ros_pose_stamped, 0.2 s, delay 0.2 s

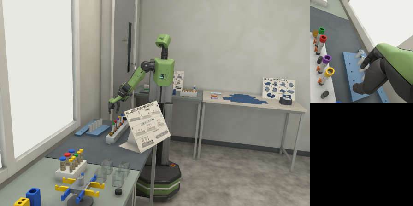R 503 -428 162, 2 -8 -100, 53 -84 8, 27, tips 15 18 124, 15 76 125, 7 43 73, -10 40 65. Base. Camera 2620 -275 803, -96 8 -25, 7 100 6
pose: {position: {x: 0.5033, y: -0.4275, z: 0.1618}, orientation: {x: 0.960, y: 0.278, z: -0.003, w: 0.043}}
gripper: {position: 0.0271}
thumb: {thumb_x: 0.0147, thumb_y: 0.0177, thumb_z: 0.1242}
index: {index_x: 0.0150, index_y: 0.0761, index_z: 0.1252}
middle: {middle_x: 0.0066, middle_y: 0.0434, middle_z: 0.0731}
ring: {ring_x: -0.0104, ring_y: 0.0402, ring_z: 0.0651}
base: {forward: 0.0000, left: 0.0000, turn_left: 0.000}

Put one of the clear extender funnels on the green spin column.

pose: {position: {x: 0.5353, y: -0.5131, z: 0.1313}, orientation: {x: 0.984, y: 0.175, z: -0.012, w: 0.015}}
gripper: {position: 0.0267}
thumb: {thumb_x: 0.0148, thumb_y: 0.0169, thumb_z: 0.1243}
index: {index_x: 0.0148, index_y: 0.0765, index_z: 0.1253}
middle: {middle_x: 0.0066, middle_y: 0.0436, middle_z: 0.0734}
ring: {ring_x: -0.0104, ring_y: 0.0402, ring_z: 0.0652}
base: {forward: -0.0001, left: 0.0000, turn_left: 0.000}
